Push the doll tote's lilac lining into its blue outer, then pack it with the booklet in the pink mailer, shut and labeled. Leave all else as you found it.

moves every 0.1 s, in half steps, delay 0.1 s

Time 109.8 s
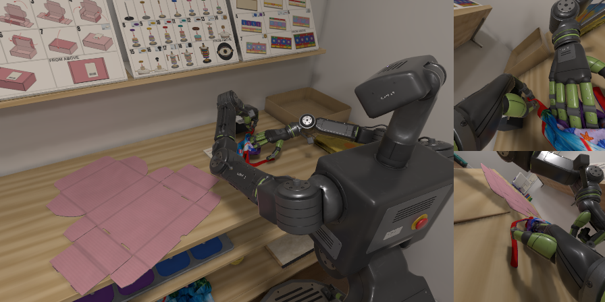C535 R543678498457590496412458477054t575564595i524627613m504640614r485629611l467616594e652642476 L529657519511598518431521431000t521458624i521444625m506462567r490462558l479462555e503636425

Rt501501499
Rt501500500
Rt499499501
Rt498498502
hold
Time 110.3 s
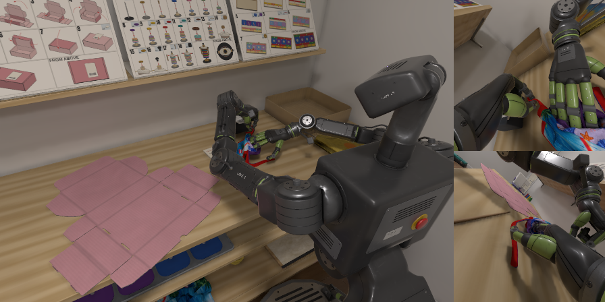C535 R543678498457590496412458477054t575564595i524627613m504640614r485629611l467616594e652642476 L529657519511598518430521431000t521458624i521444625m506462567r490462558l479462555e503636425

Rt504482506
hold
Rt503483505
Rt500490504
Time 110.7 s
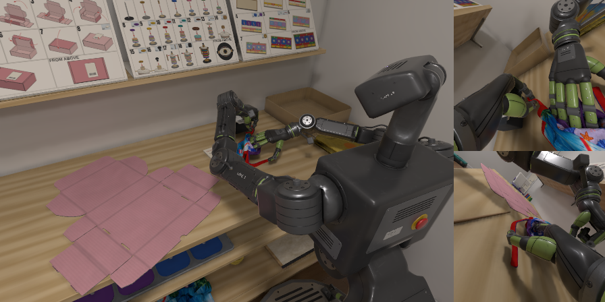C535 R543678498457590496412458477068t577551600i524627613m504640614r485629611l467616594e652642476 L529657519511598518431521431000t521458624i521444625m506462567r490462558l479462555e503636424

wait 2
Rt501497501
Rt501497501
hold
Rt501498501
Rt500499501
Rt500499501
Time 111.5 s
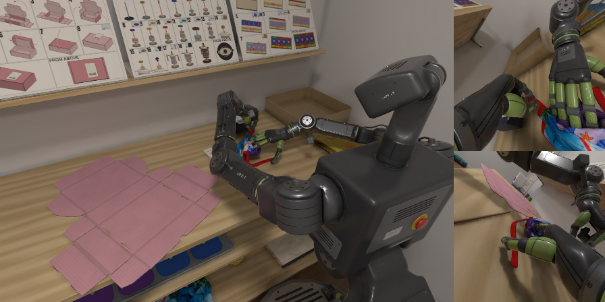C535 R543678498457590496412458477081t579537606i524627613m504640614r485629611l467616594e652642476 L529657519511598518431521431000t521458624i521444625m506462567r490462558l479462555e503636424

Rt500499501
Rt500499501
Rt499500500
Rt499499500
Rt499499500
Rt499500501
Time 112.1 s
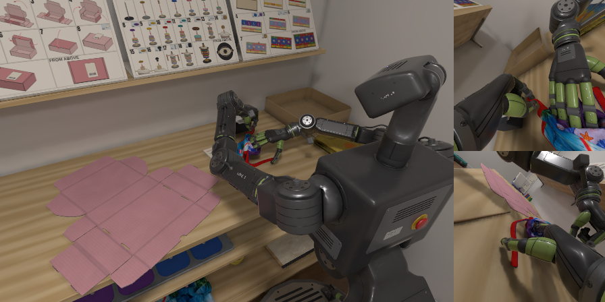C535 R543678498457590496412458477082t577536607i524627613m504640614r485629611l467616594e652642476 L529657519511598518431521431000t521458624i521444625m506462567r490462558l479462555e503636424

Rt499500501
hold
Rt499500501
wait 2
R498498501t499500500 L497498500
R494498505 L494498505500498500500
R489500509 L489498509500494500500
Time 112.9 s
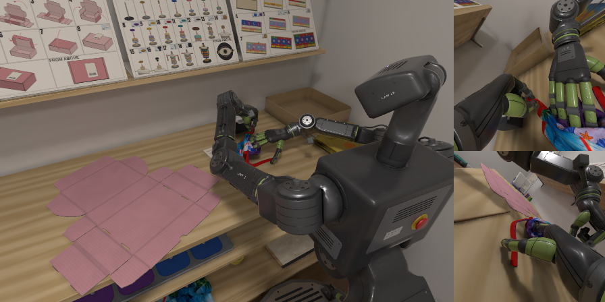C535 R543678498457590496412458477082t575536608i524627613m504640614r485629611l467616594e651642476 L529657520511598518431521431000t521458624i521444625m506462567r490462558l479462555e503636425

R486500512t499499501 L486500512500492500500
R483500514 L485500513502492499500
R483500514t499500501 L483500514503494500500
R483500514t499500501 L483500514501494502500
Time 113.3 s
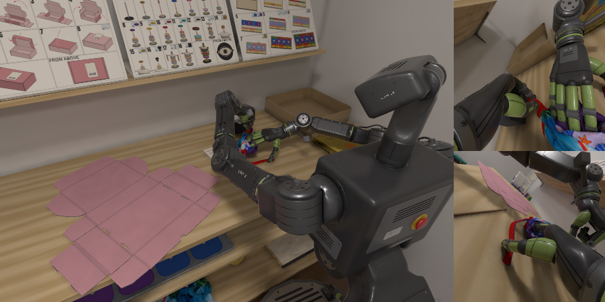C535 R539678502457590496412458477083t574535609i524627613m504640614r485629611l467616594e646643476 L525658523510598519435521427000t521458624i521444625m506462567r490462558l479462555e504633426

R486500514 L485500513500492500500
R489500512 L489500509500494500500
R492498506t500498500 L494498505500496500500
R496498501t503485500
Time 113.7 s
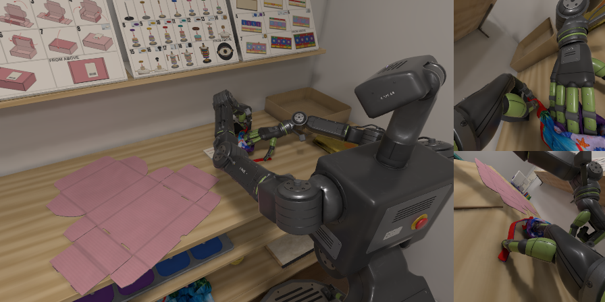C535 R537679505457590496412458477083t574535610i524627613m504640614r485629611l467616594e642643476 L523658526509598519438521425000t521458624i521444625m506462567r490462558l479462555e506631427

Rt503484500
Rt503484500
Rt502484499
Rt501484499
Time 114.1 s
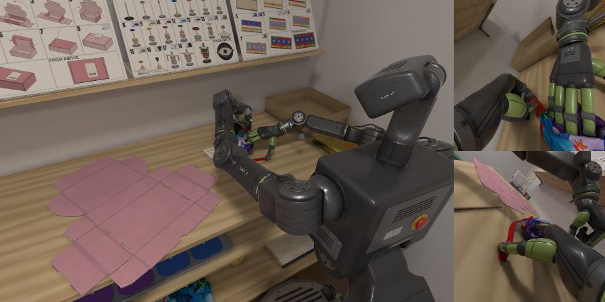C535 R536678505457590496412458477094t578525609i524627613m504640614r485629611l467616594e641642476 L523658526509598519438521424000t521458624i521444625m506462567r490462558l479462555e506631427

Rt501485500
R503504497t500487500 L500498500
R504502499 L500498503
R504498502 L500496506500498500500
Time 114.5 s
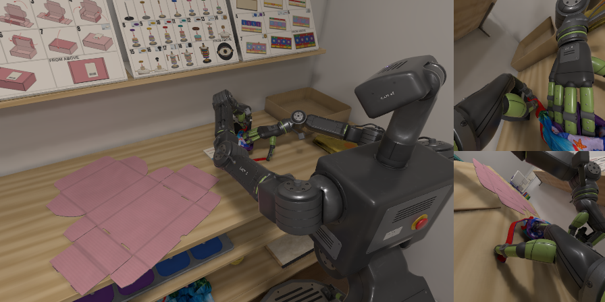C535 R536677505458590496412458477096t580517608i524627613m504640614r485629611l467616594e641642477 L522658527509598519438521424000t521458624i521444625m506462567r490462558l479462555e506630428

R502494506 L500498506500496500500
R499496508t499493500 L500498506500496500500
R496500508t499492500 L500498506501496502500
R498506507t499491500 L500496503
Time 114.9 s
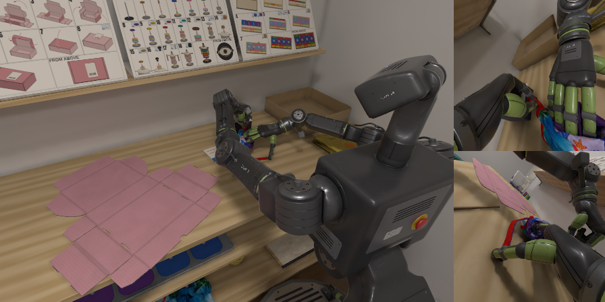C535 R536677507458590496412458477096t580510607i524627613m504640614r485629611l467616594e640642477 L522658528509598520440521423000t521458624i521444625m506462567r490462558l479462555e507629429

R500510503t498490500e494500500
R503514500t497490500
R502516499
hold
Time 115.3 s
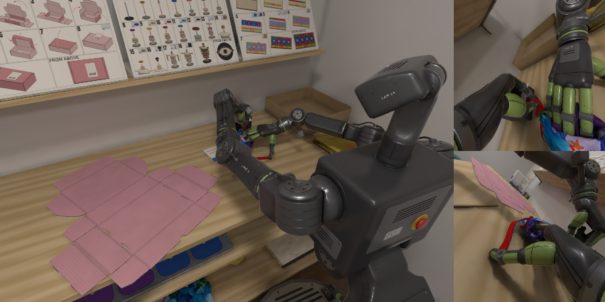C535 R536677508458591495412458478096t583508605i524627613m504640614r485629611l467615594e638641477 L522658529508598520440521422000t521458624i521444625m506462567r490462558l479462555e508629429

hold
hold
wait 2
Lt499511501i500492500
Lt500523501
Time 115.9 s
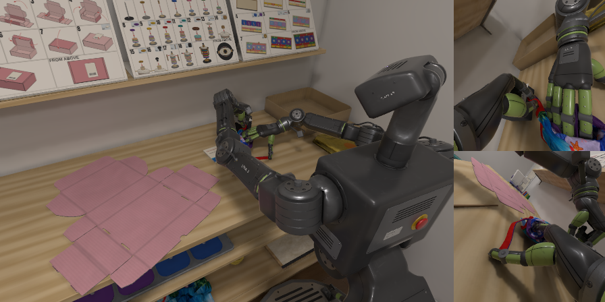C535 R536677508458591495412458478096t583508605i524627613m504640614r485629611l467615594e638641477 L522658529508598520440521422000t521458624i521444625m506462567r490462558l479462555e508629429

Lt500525501i500492500
Lt500517500i500490500
hold
hold
